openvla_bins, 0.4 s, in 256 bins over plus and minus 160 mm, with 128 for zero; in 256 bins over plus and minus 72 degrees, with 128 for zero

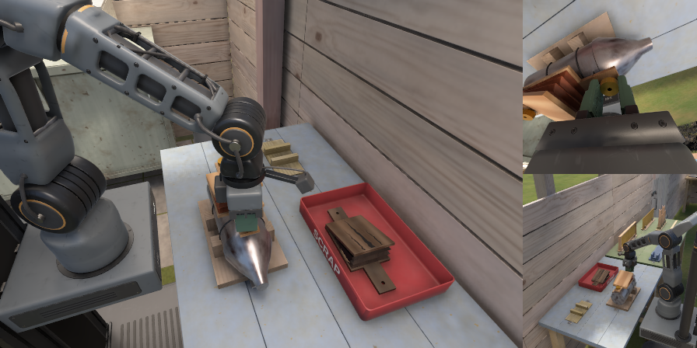R -28 80 528, 1 77 64, 8 64 -76, 26. Camera 564, -1 -77 -64

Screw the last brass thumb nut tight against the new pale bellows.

128 128 128 128 129 129 112
